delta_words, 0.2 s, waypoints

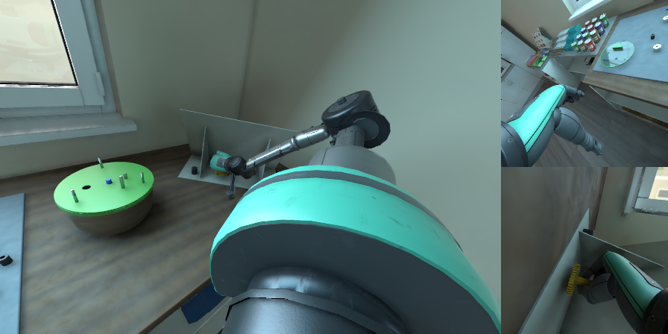R -38 434 663, 16 56 81, -98 -1 20, 0, tips 15 38 123, 17 49 124, 6 44 65, -10 41 58, -21 40 53. L -436 260 -380, 1 100 0, 99 -1 16, 96, tips 15 12 123, 21 -106 124, 4 -106 125, -13 -107 122, -28 -104 102. Base. Head -69 28. Camera 472, 10 53 84, 98 -18 0

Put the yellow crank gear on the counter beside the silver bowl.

R left 5 up 7 near 23 tipaway 0 open 1t502507497i501493497m500501498r500500499l500501499 L right 0 tipaway 0 B501500500 E501500
